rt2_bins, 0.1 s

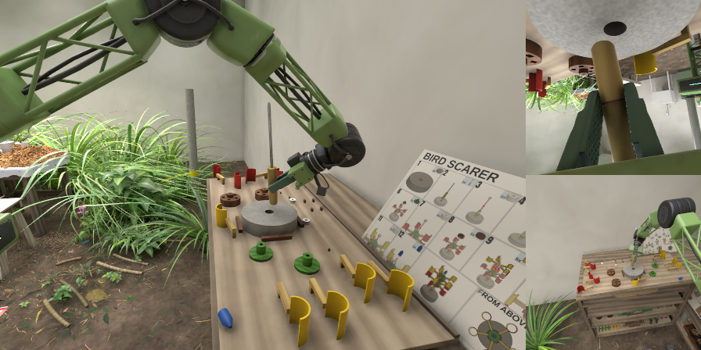R 864 188 129, -67 42 -61, -45 -89 -12, 25. Base. Camera 679 -520 413, 21 93 -32, 98 -21 3

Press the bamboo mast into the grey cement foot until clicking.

0 126 127 126 124 133 125 255 128 128 128
